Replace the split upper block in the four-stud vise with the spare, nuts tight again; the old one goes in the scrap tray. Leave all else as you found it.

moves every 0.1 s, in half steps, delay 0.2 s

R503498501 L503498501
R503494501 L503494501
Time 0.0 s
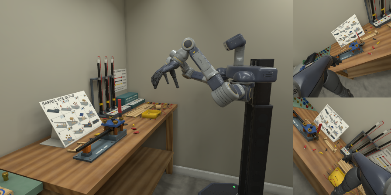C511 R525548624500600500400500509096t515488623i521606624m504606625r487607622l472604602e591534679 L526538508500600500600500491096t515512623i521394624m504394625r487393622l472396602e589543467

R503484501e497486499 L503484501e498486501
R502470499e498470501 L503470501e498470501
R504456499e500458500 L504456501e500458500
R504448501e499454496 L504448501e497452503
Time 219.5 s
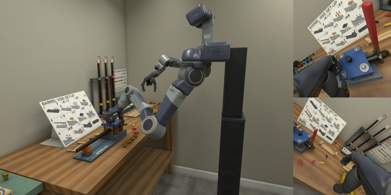C511 R504558600500600500407500537069t515505625i524589626m506589626r490540566l479539559e583514647 L450600531501600500599499488028t516482606i516423608m507457573r490458563l478461559e507580462

L502490499r500501501
L505478496r500501501
L508458491e482484495
L524456469r500501501e495492483
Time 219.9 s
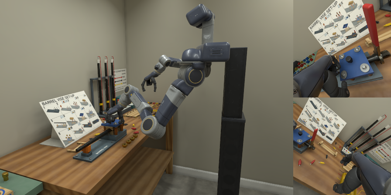C511 R504558600500600500407500537069t515505625i524589626m506589626r490540566l479539559e583514647 L450599531501600500599499488028t516482606i516423608m507457574r490458565l478461559e507580462

L548470439498504501500e532516463
L564490417500508500500e569534451
L568504409500508500500e597542455
L557534428e612546475
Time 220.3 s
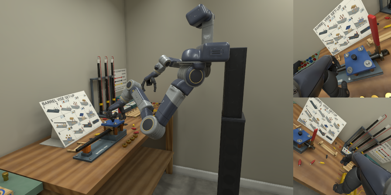C511 R503558600500600500407500537069t515505625i524589626m506589626r490540566l479539559e583515647 L453592526500600500599500487028t516482606i516423608m507457574r490460566l478461559e508580458

L534572460e616546503
L514590485
L503586497
L502572499
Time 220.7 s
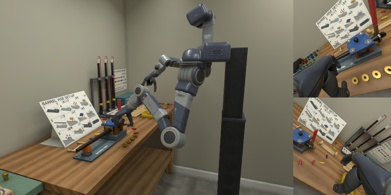C511 R504557600500600500407500537069t515505625i524589626m506589626r490540566l479539559e583515647 L465596510500600500599501483028t516482606i516423608m507457574r490460566l478461559e532590452

L503558497e553510528
L503542497e531504513
L501530497e516500503
L502518499e508500498
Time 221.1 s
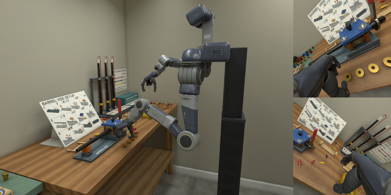C511 R503558600500600500407500537069t515505625i524589626m506589626r490540566l479539559e582515647 L466614509500600500599500483028t516482606i516423608m507457574r490460566l478461559e549594460

hold
hold
L504500499
hold
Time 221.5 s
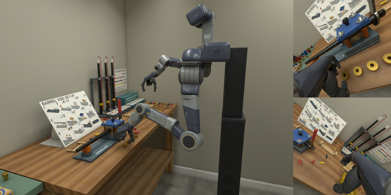C511 R504558600500600500407500537069t515505625i524589626m506589626r490540566l479539559e583515647 L466619509500600500599500483028t516482606i516423608m507457574r490460566l478461559e551595460

hold
L499516498
L499532498e494492473
L501530497e489490466
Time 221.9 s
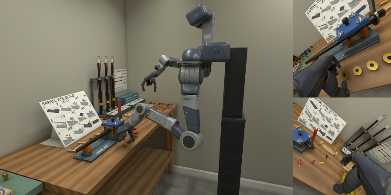C511 R504557600500600500407500537069t515505625i524589626m506589626r490540566l479539559e583515647 L466619509500600500599500483028t516482606i516423608m507457574r490460566l478461559e551594459

L503522497e490492474
L504512499e494496487
hold
hold
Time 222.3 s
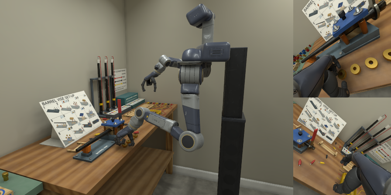C511 R504558600500600500407500537069t515505625i524589626m506589626r490540566l479539559e583515647 L466626509500600500599500483028t516482606i516423608m507457574r490460566l478461559e549593453

Lt500496500i500504500
Li501505500
Lt501496500i501505500
Li501505500
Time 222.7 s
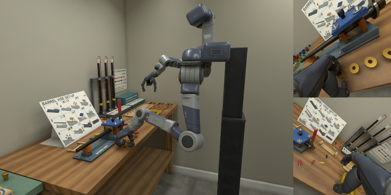C511 R504558600500600500407500537069t515505625i524589626m506589626r490540566l479539559e583514647 L466626509500600500599500483025t516480606i516425608m507457574r490460566l478461559e549593453

Lt500498500i500505500
Li500505500
Lt499504500i500505500
Li501505500
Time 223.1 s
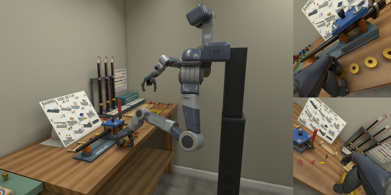C511 R504558600500600500407500537069t515505625i524589626m506589626r490540566l479539559e583514647 L466626509500600500599500483018t517477606i517432608m507457574r490460566l478461559e549593453

Lt501497499i501503498
Lt501490498i501506497m500500497r500500497l501500498
Lt501486496i501508495
Lt501489497m500500497r500500497l501499497
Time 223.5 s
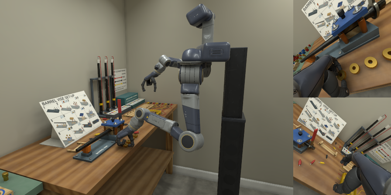C511 R504558600500600500407500537069t515505625i524589626m506589626r490540566l479539559e583514647 L466626509500600500599500483017t517478606i518436607m507457574r490460566l478461559e549593453

L501498497t501489497i502511495m500500497r500500497
L501492497m500500497l500500498
L499480498m500500497r500500497l500500498
L500454500i502511496m500500497l500500498
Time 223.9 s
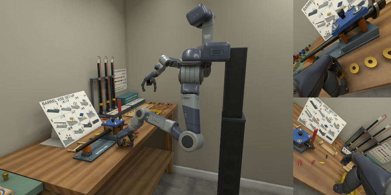C511 R504558600500600500407500537069t515505625i524589626m506589626r490540566l479539559e583514647 L466626509500600500599500483014t517474607i518435607m507457569r490460562l479460556e549593453

L502426499m500500497r500499497l500499498e481506525
L504406499e446494496
L499394498t500491496i502512494m500499497r500499498l500499498e411480469
L494390502e384464465
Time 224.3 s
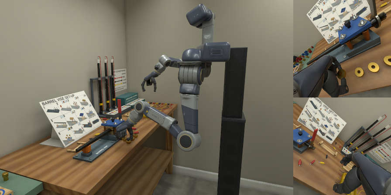C511 R504558600500600500407500537069t515505625i524589626m506589626r490540566l479539559e583515647 L466616509500600500599500483014t517474607i518435608m507456566r490460559l479460554e547594456

L485396513
L459428536i502511495m500499499r500499499l500499499
L433464559
L420484571e404448534
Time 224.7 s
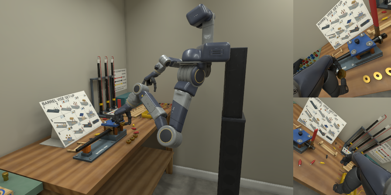C511 R504557600500600500407500537069t515505625i524589626m506589626r490540566l479539559e583515647 L463592511500600500599500483014t517474607i517435608m507455563r490459557l478459552e525587451

L418492574r499499499e418450540
L421496569e434456544
L425500563e445460546
L437506553e461466542
